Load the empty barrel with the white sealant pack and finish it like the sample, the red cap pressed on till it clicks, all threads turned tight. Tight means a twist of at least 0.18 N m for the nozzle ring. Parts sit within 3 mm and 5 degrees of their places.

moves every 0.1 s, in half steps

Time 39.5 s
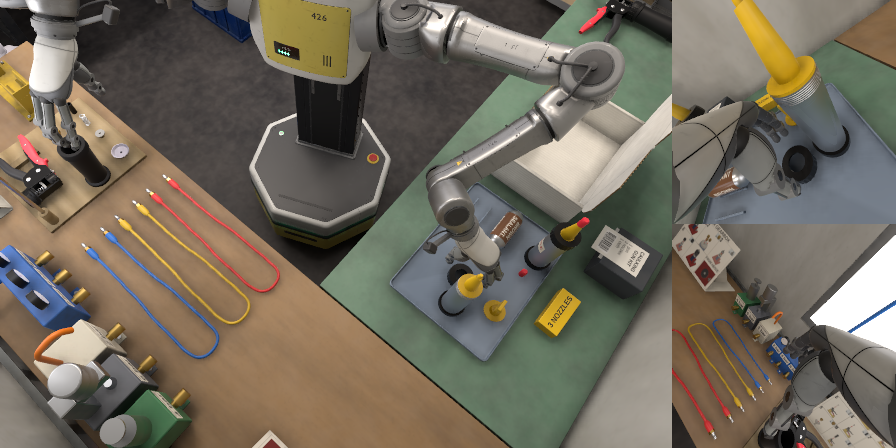C565 R389673381500600500471500404104t509490633i525612635m507613635r489613631e342664459 L583750333500600500414500551071t511493634i526406636m507408635r489456571e622660399

L497538501i500504500m500505500
L499528502i500504500m500505500
L501516503t500498500i500504500m500505500
L501508503i500504500m500505500
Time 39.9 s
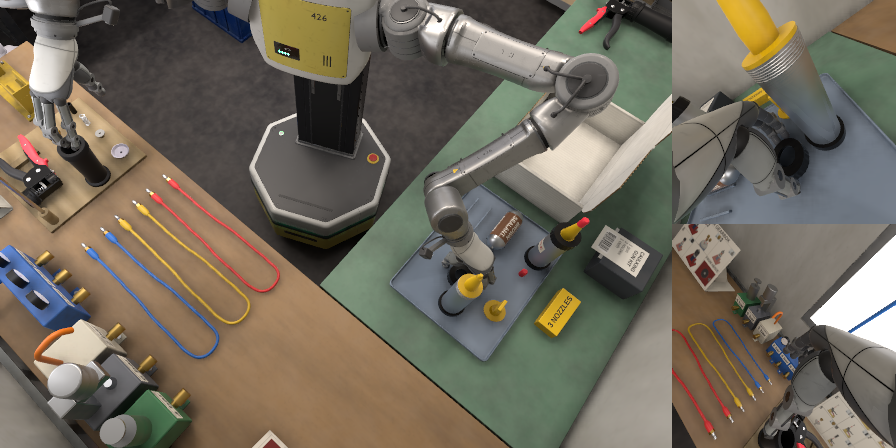C565 R389673381500600500471500404104t509490633i525612635m507613635r489613631e342664459 L583756333500600500414500551063t512492634i526411636m506414635r489456571e621662396

Lt500498500i500505500m500505500
Lt500498500i500505500m500505500
Lt501497500i500505500m500505500
Li500506500m500505500
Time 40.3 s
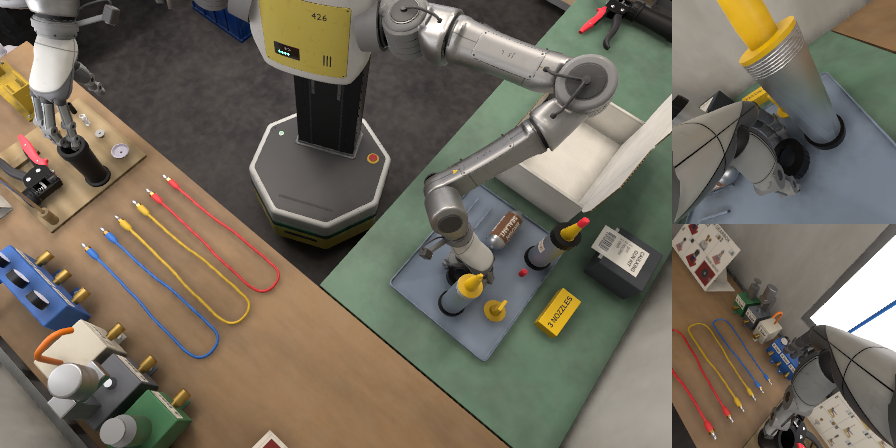C565 R389673381500600500471500404104t509490633i525612635m507613635r489613631e342664459 L583757333500600500414500551055t512490634i526417636m506420636r489456571e621662396

Lt500502500i500506500m501500500
Lt500500499i500501499m500501499
Lt501486499i499505499m500506498r500500499
Lt502472497i499510498m499512497r500500497
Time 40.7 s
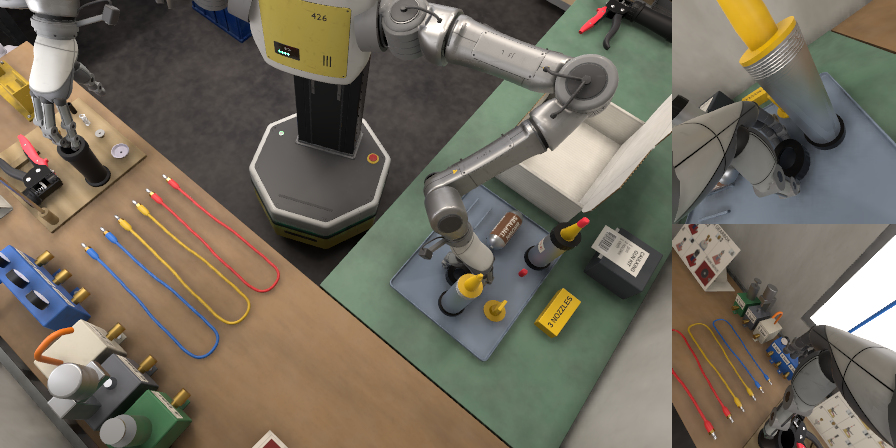C565 R389673381500600500471500404104t509490633i525612635m507613635r489613631e342664459 L583757333500600500414500551055t512491634i526420635m507421635r489456571e621662396

Lt503466494i498515497m500515495
L499482502t502468494m500516495r500500497
L499454502t503466493i498518496m500518494r500500497
L499422502t502467493r500500497
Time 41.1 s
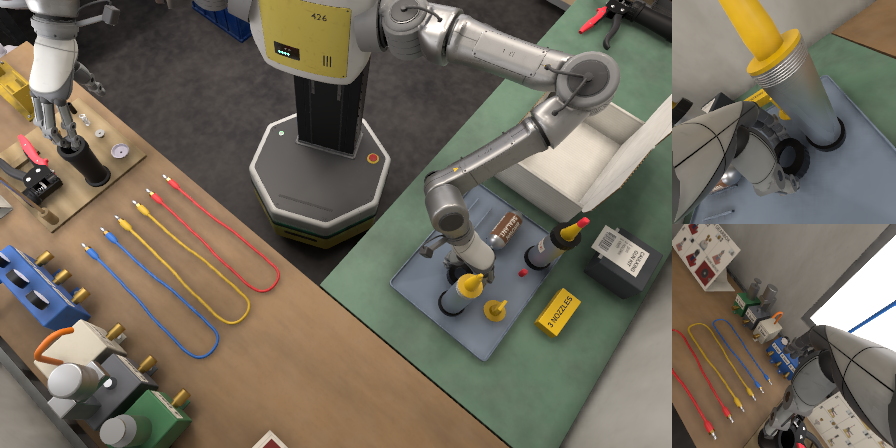C565 R389673381500600500471500404104t509490633i525612635m507613635r489613631e342664459 L583753333500600500414500551051t512487634i526421635m507422635r489456567e622661398

L499402502501500498500t502467493m499518494r500500497
L499392502t503466493r500499497
L500390500t503466493r500499497
L498388499t503466493
